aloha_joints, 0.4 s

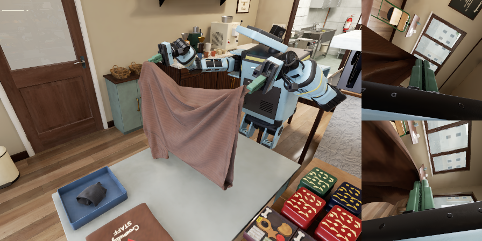R joints 95 29 -49 70 32 -58 -58, 739 -274 1390, 98 1 -21, 21 1 98, 2. L joints 103 32 -59 68 39 -55 140, 736 286 1414, 98 0 -21, 20 25 95, 3. Torso joints 515. Base. Camera 1288 586 1649, -56 -65 -51, -76 65 0
[1.796, 0.564, -1.035, 1.188, 0.672, -0.966, 2.444, 0.02, 1.663, 0.510, -0.860, 1.223, 0.552, -1.004, -1.011, 0.02, 0.515, 0.000, 0.000, 0.000]

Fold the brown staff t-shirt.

[1.785, 0.565, -1.032, 1.167, 0.675, -0.941, 2.429, 0.05, 1.670, 0.499, -0.861, 1.188, 0.556, -0.983, -1.026, 0.01, 0.515, 0.000, 0.000, -0.001]
